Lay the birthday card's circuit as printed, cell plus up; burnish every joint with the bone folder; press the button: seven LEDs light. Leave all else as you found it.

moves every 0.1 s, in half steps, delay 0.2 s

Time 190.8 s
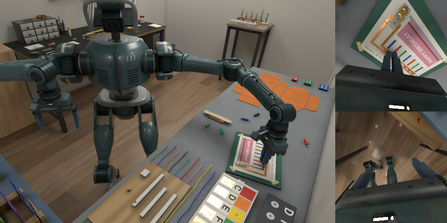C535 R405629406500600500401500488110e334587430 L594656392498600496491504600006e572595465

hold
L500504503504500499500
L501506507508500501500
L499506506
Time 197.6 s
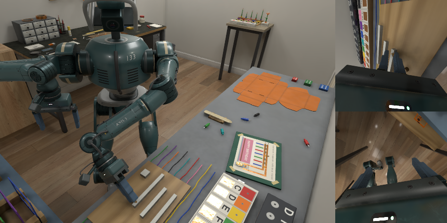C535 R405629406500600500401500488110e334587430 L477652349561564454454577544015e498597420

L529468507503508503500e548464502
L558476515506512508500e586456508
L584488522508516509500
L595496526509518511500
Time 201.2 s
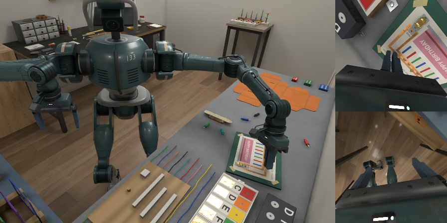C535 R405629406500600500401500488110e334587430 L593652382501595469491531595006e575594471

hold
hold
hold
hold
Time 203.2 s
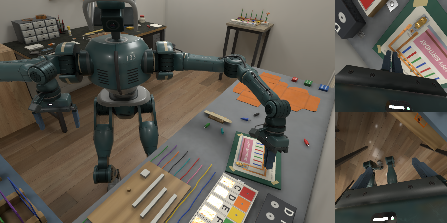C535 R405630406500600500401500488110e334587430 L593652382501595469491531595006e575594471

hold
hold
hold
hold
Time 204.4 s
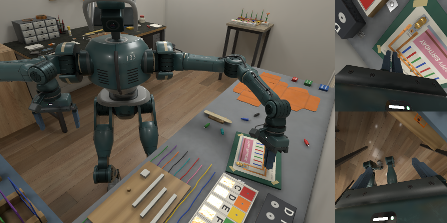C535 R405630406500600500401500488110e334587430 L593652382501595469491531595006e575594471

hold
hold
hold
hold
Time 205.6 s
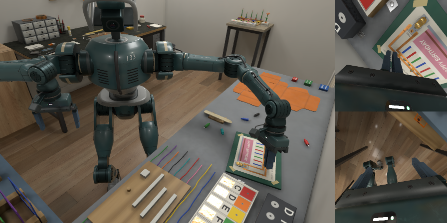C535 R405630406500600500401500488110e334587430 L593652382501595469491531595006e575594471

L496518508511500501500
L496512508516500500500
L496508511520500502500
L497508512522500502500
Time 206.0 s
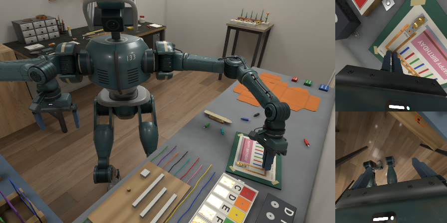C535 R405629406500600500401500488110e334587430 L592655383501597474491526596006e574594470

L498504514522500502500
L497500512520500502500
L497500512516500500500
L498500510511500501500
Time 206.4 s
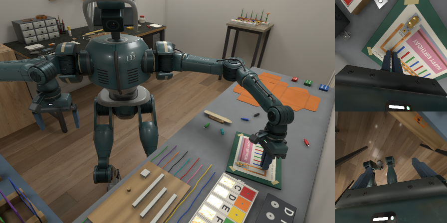C535 R405630406500600500401500488110e334587430 L592656386499599490491510599006e571594463

L498500504506500501500
L500500500
hold
hold
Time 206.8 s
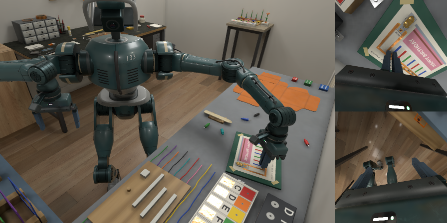C535 R405629406500600500401500488110e334587430 L591656387499600496491503600006e570594460

hold
hold
hold
L500502503504500499500
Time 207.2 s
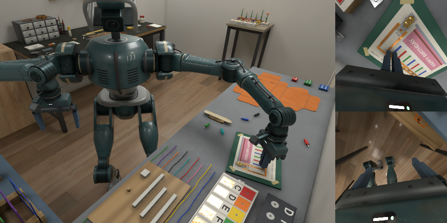C535 R405630406500600500401500488110e334587430 L592656387499600496491503600006e570594460

L499504506508500501500
L499506506
L501506504
hold
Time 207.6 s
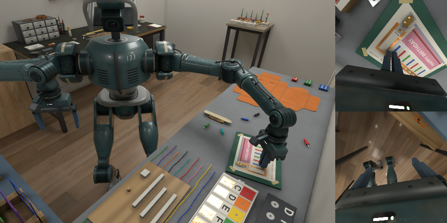C535 R405630406500600500401500488110e334587430 L591656388498600500491500600006e569594458

L501502502e500496500
L500502500e499494498
L498502501
L498502501
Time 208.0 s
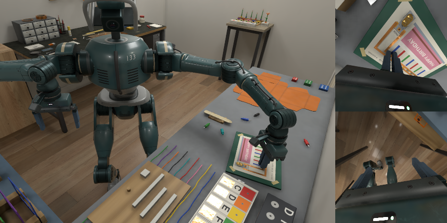C535 R405629406500600500401500488110e334587430 L592657388498600500491500600006e569594459

L501504502
hold
L500506500
hold
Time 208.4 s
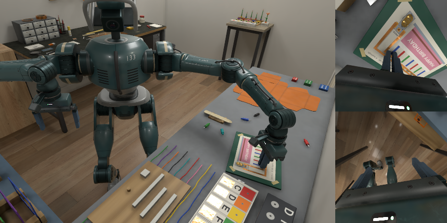C535 R405629406500600500401500488110e334587430 L591657388498600500491500600006e569593459

hold
hold
hold
hold
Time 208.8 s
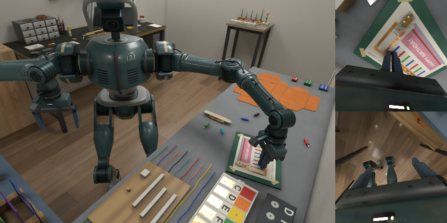C535 R405629406500600500401500488110e334587430 L591657388498600500491500600005e569594459

hold
L500490500502502499500
L500472500502504499500
L496442501499508496500
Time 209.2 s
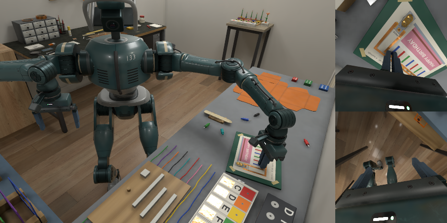C535 R405630406500600500401500488110e334587430 L591657388498600500491500600006e569594459

L488422504501512492500
L468416511500518487500
L445424518500520487500e512458537
L424444527500520487500
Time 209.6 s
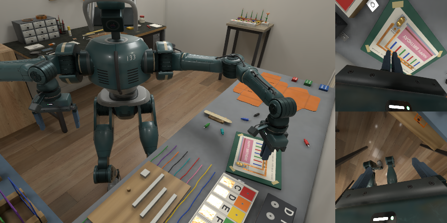C535 R405629406500600500401500488110e334587430 L590645389503600500498500600006e569589461

L408468533501518489539
L399482534500518490500
L398486536500518490500
L401488536500518490500
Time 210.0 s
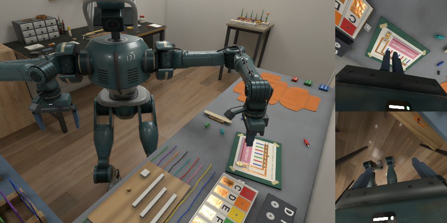C535 R405630406500600500401500488110e334587430 L573634395513599499512500599013e572583469

L398488536500516490500e497486503
L399488534498516491500e493478498
L398488536498518491500
L398488536498516491500
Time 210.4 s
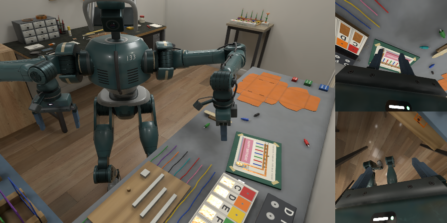C535 R405630406500600500401500488110e334587430 L552631402521598495524500597045e573582472

L397488534497516490500
L397488534497518490500
L398488536498518491500e463460458
L398488536497516493500
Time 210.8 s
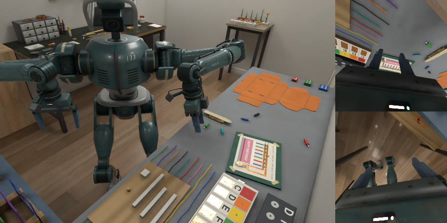C535 R405629406500600500401500488110e334587430 L530629410528596489536500593045e570577468

L399488534495516491500
L408490533497516493500
L422490527498514494500
L442494521497508497500
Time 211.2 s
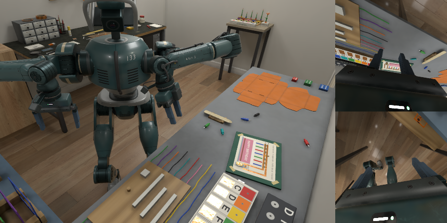C535 R405629406500600500401500488110e334587430 L509626418533593482548500588045e561568458

L460496514497506497500e465476479
L479498506e481484492
hold
hold
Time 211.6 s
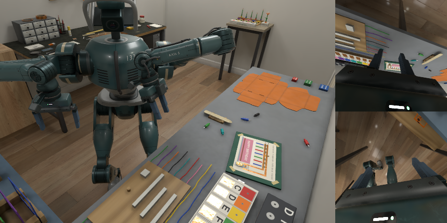C535 R405629406500600500401500488110e334587430 L498625422535591478553500585045e551562451

hold
hold
B499502499
B498505499
B496510498
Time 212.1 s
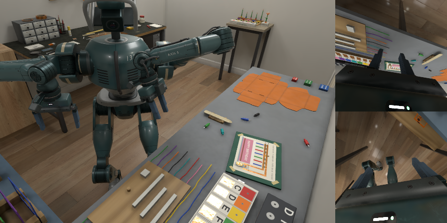C535 R405629406500600500401500488110e334587430 L498625422534591478553500585045e550561451

B495514498
B493517497
B492521496
B490524495
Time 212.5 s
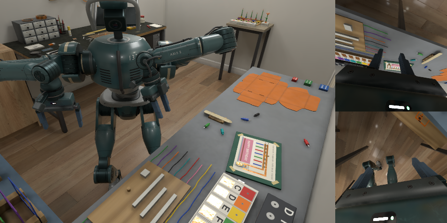C535 R408630408500600500401500488110e337587432 L501625423534591478554500584045e553561452

B489527495
B488530495
B487533494
B486535494
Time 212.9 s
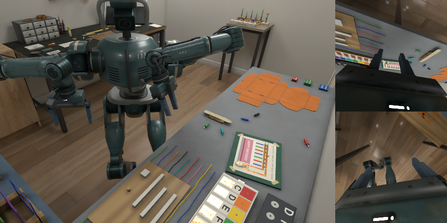C535 R416630414500600500401500489110e346587439 L509625428534591478555500584045e562561456

B485536493
B485538493
B485539493
B485539493
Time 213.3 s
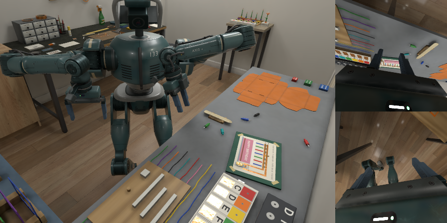C535 R428629422500600500400500491110e358587448 L521625434534591477556500583045e575561462

B484539493
B484540493
B485539493
B485538493
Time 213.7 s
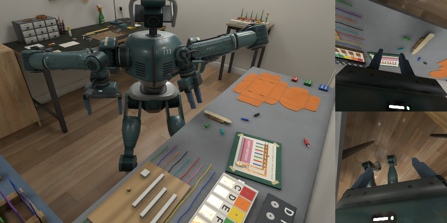C535 R442630431500600500400500493110e373587458 L536625441533591476558500581045e590561467

B486536493
B486534493
B487532494
B488529495
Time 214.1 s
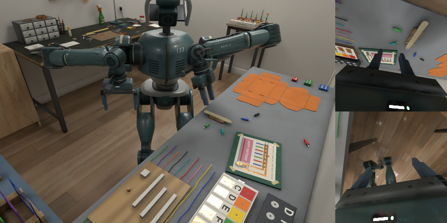C535 R456629439500600500400500495110e387587468 L550625447533591476560500580045e604561473

B490526495
B491523496
B492520496
B493516497
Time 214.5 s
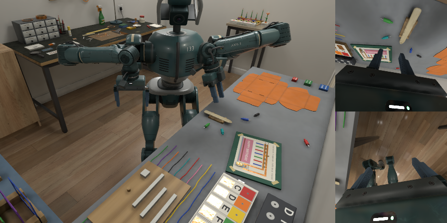C535 R467629445500600500400500497110e399587476 L561625452532591475561500579045e616561477

B495512498
B497509499
hold
hold
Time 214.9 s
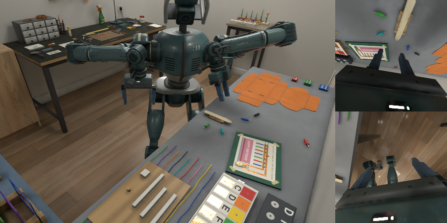C535 R473629449500600499400500498110e405587480 L567625455532591475562500579045e622561479

hold
hold
hold
L501500517
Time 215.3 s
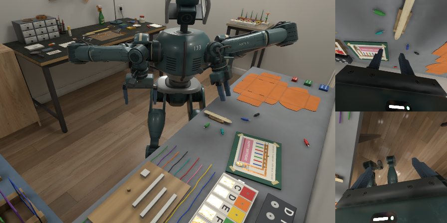C535 R474630449500600500400500498110e406587480 L568625455532591475562500579045e623561479

L502504532
L502530534
L503560529
L501578517
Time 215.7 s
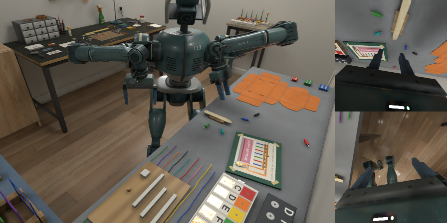C535 R474630449500600500400500498110e406587480 L568625459532591475562500579045e624561480

L501580507e486530470
L501564502
L500542500
L500520500
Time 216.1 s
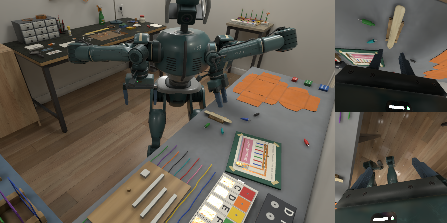C535 R474629449500600500400500498110e406587480 L568639463532591475562500579045e622566475

L500506500
hold
hold
hold
hold
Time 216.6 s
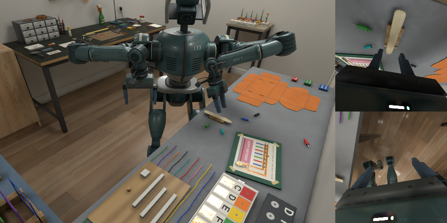C535 R474630449500600500400500498110e406587480 L568645463532591475562500579045e621569472

hold
L499516498500500500495
L500532497
L500542497502502499500
L500544497
L499540498
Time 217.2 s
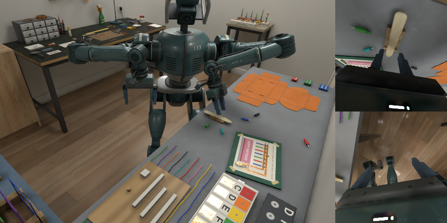C535 R474630449500600500400500498110e406587480 L569649462532591475562500578040e620571471

L500528500
L500514500
hold
L500502500
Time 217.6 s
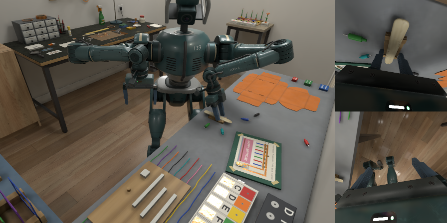C535 R474629449500600500400500498110e406587480 L568657462532591475563499578039e619575468

L500502500500500500460
hold
hold
hold
hold
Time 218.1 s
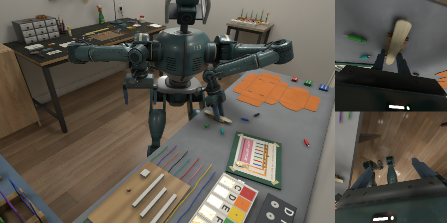C535 R474630449500600500400500498110e406587480 L568657462532591475563500578027e618576468

hold
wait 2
L500486500
L500468500501500502500
L502446496506498508500e532470533
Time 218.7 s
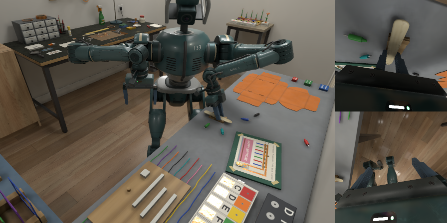C535 R474630449500600500400500498110e406587480 L568657462532591475563500578023e618576468

L505434491513494516500
L512440470517492525500
L521458450520490528500
L531476429521490529500
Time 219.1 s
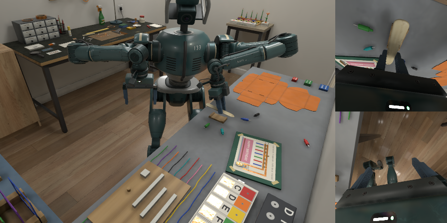C535 R474629449500600500400500498110e406587480 L569645460525595481561500580023e625571474

L535488418519490531500
L538496413519490531500
L540500409519490531500e512528503
L540500406517490530500e502524493
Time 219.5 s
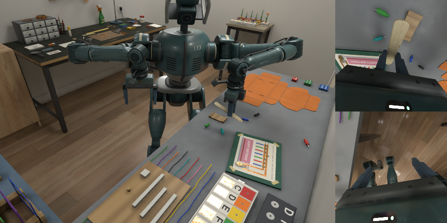C535 R474629449500600500400500498110e406587480 L575640445504600498554500584023e637577483

L539500405515490532500e491526479
L539502408515490532500e482524471
L538504410515492532500
L533506420513492528500
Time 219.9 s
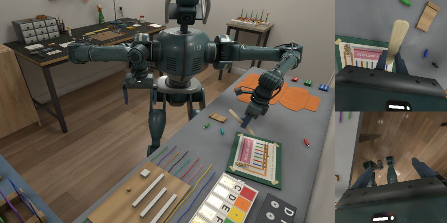C535 R474629449500600499400500498110e406587480 L584640425481597511548500588023e638583481

L527508435512492524500
L519510457509494518500
L511512476504496512500
L504508489502498506500
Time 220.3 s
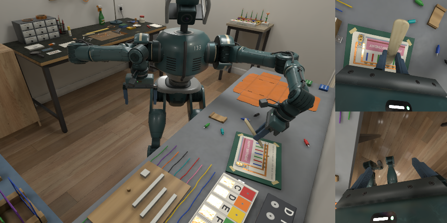C535 R474629449500600500400500498110e406587480 L590641410461590519543500590023e631589473

hold
hold
hold
hold
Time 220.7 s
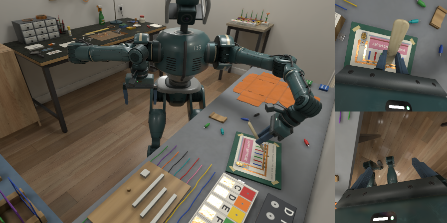C535 R474629449500600500400500498110e406587480 L591643408457588520542500591023e628592470

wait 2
L502504499497500497500
L503510497
L505512496497500497500
L505512496
L503508497
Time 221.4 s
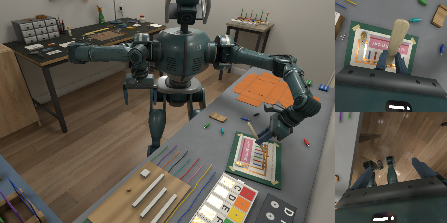C535 R474629449500600500400500498110e406587480 L591644408458589519542500591023e628592470

L502506499
L500506500
L500504500
L500504500
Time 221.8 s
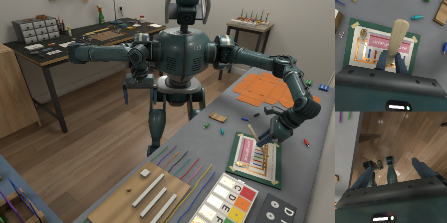C535 R474630449500600500400500498110e406587480 L592646407459589519542500591023e628593470

hold
hold
hold
hold
hold
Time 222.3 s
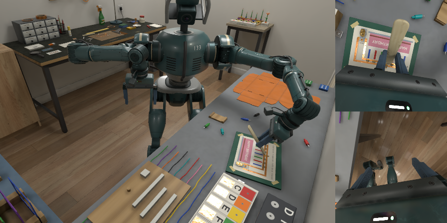C535 R474630449500600500400500498110e406587480 L592646407459589519542500591023e628593470

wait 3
L502502499
hold
L502504499
L503504497
hold
L503504497
